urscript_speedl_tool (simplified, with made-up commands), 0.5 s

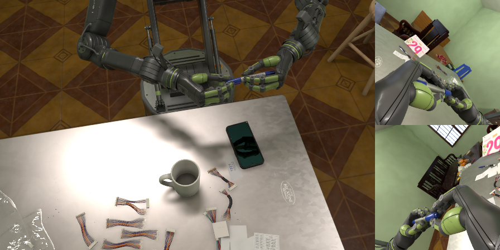R 82 724 558, 98 -3 18, 18 1 -98, 5, tips 14 34 124, 24 56 126, 5 54 125, -10 43 57, -22 41 52. L 136 718 571, -98 10 -18, -18 1 98, 5, tips 16 -37 123, 23 -55 125, 7 -58 125, -10 -43 56, -22 -42 51. Camera 1689, -3 86 51, 100 4 0

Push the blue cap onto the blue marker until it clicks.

right: speedl(in_tool([0.002, -0.001, 0.033, 0.00, 0.00, 0.00]), a=5)
right: rq_move(255)
right: set_thumb([0.003, 0.014, -0.007])
right: set_index([-0.001, -0.007, -0.004])
right: set_middle([0.000, -0.003, -0.003])
right: set_ring([0.000, 0.000, 0.000])
right: set_little([-0.001, 0.001, -0.002])
left: speedl(in_tool([0.000, -0.001, 0.000, 0.00, 0.00, -0.01]), a=5)
left: rq_move(255)
left: set_thumb([0.000, 0.000, 0.000])
left: set_index([0.000, 0.000, 0.000])
left: set_middle([0.000, 0.000, 0.000])
left: set_ring([0.000, 0.000, 0.000])
left: set_little([0.000, 0.000, 0.000])
